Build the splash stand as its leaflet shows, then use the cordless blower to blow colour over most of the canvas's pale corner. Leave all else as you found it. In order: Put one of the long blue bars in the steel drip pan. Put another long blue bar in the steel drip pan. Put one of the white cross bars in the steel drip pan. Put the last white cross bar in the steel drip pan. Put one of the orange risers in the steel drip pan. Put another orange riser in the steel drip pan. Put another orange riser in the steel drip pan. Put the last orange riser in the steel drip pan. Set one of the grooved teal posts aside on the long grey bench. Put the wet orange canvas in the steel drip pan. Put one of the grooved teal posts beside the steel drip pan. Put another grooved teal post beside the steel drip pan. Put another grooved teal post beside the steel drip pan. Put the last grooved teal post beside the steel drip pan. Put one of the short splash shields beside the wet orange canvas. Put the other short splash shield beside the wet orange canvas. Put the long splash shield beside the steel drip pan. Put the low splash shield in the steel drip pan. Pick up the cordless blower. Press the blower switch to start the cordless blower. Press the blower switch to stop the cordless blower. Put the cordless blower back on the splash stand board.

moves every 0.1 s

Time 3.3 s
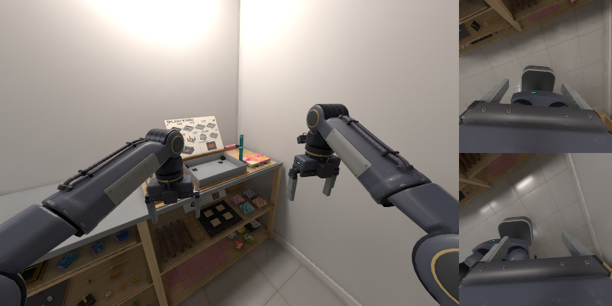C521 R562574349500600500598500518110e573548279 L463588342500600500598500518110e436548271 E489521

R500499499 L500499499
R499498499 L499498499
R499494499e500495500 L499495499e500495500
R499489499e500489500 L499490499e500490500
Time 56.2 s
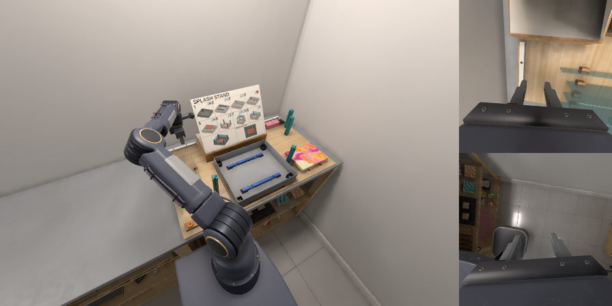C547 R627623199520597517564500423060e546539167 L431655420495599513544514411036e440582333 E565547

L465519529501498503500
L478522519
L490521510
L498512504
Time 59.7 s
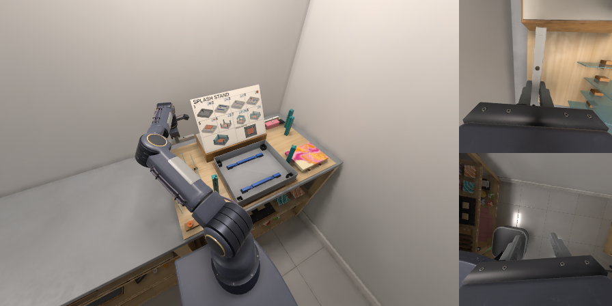C547 R627623199520597516564500423060e546539167 L423660424496599514540515410015e439592338 E565547

L500470477501515491500
L500476475501516489500
L500477473500516489500
L501479474500516490500
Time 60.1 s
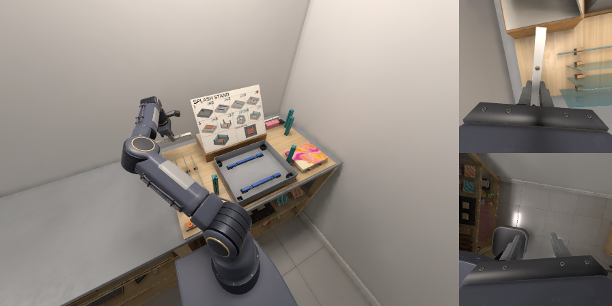C547 R627623199520597516564500423060e546539167 L423647414514598514520511403015e435588330 E565547

L503480473500517490500
L504480472500517490500
L506480470499517491500
L509480470497517492500
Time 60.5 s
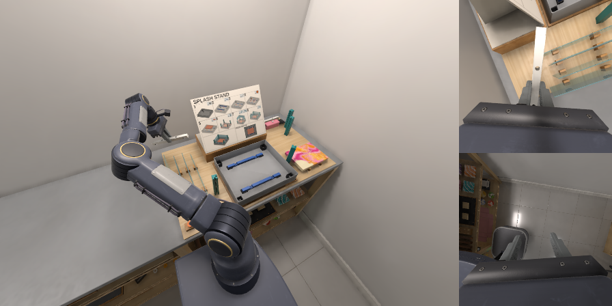C547 R627623199520597516564500423060e546539167 L425639402531595508497510401015e431587323 E565547

L512481470496517493500
L515482471497518494500
L519484472497518494500
L523485472497518496500
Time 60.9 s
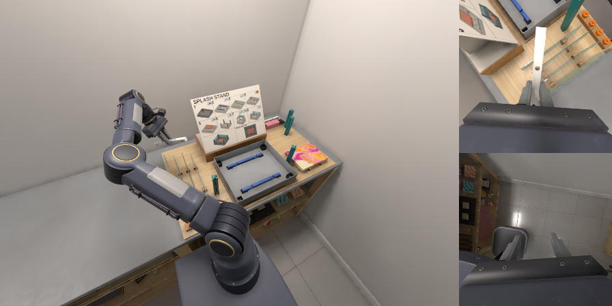C547 R627623199520597516564500423060e546539167 L431632390540592495472507404015e430584319 E565547

L528487473497518498500
L535489474497519499500
L540492476498519500500e506482489
L545496480500518502500
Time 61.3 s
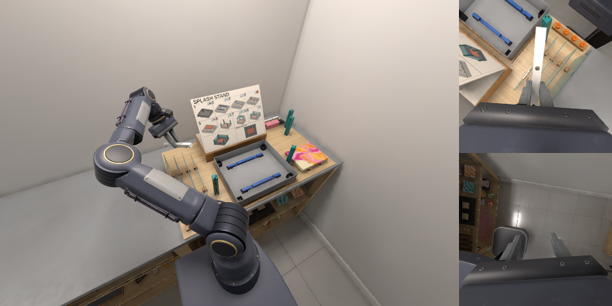C547 R627623199520597516564500423060e546539167 L444627379538591481447504415015e432578313 E565547

L549498482501517504500
L552501486502516505500
L553504490504514505500
L554506493505513505500
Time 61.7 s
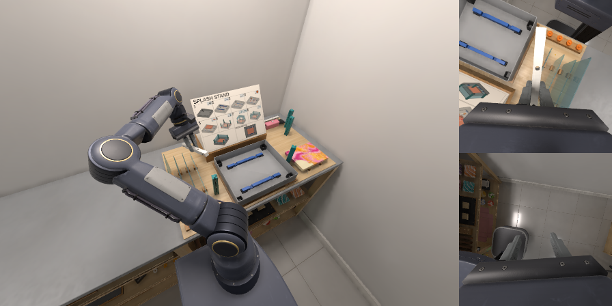C547 R627623199520597516564500423060e546539167 L465628373526594476429502430015e435571311 E565547

L553507496505512505500
L553509498506511506500
L554510501508509506500
L553511502509507506500
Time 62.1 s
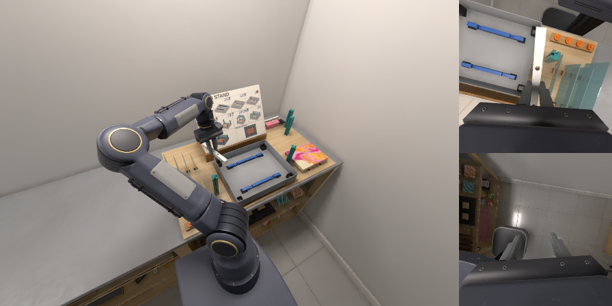C547 R627623199520597516564500423060e545539167 L487632372514597481418500442015e441565316 E565547

L553512503509507505500
L552514504510507505500
L552517505510508506500
L547524505509507506500
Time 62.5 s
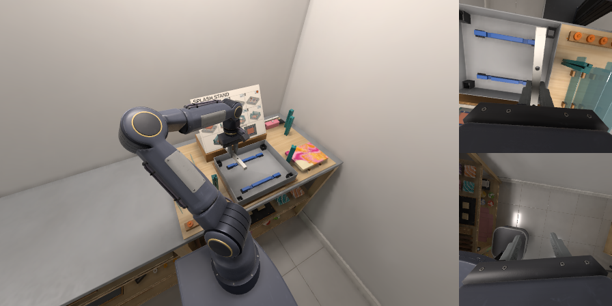C547 R627623199520597516564500423060e545539167 L509638374504600493413500452015e453559325 E565547

L540533504507506504500e527501531
L525544502504503502500e515513532
L512549501502501500500
L503546500
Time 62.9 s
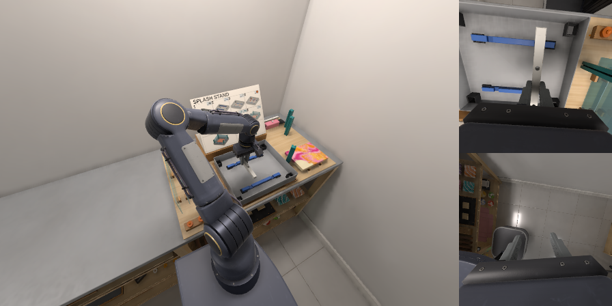C547 R627623199520597516564500423060e545539167 L521655375499600500410499456015e461563338 E565547

L500539499
L499528499
L500520499
L500515500
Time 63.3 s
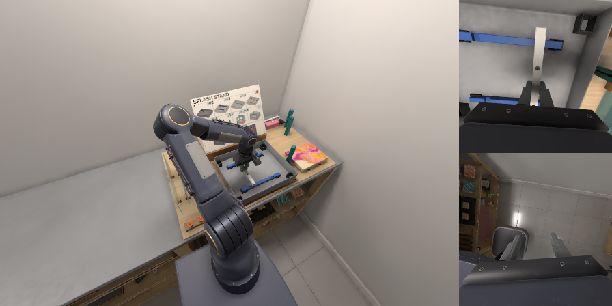C547 R627623199520597516564500423060e545539167 L521669375500600500410500456015e461571344 E565547

L500514500
L499508499
L499502499
hold
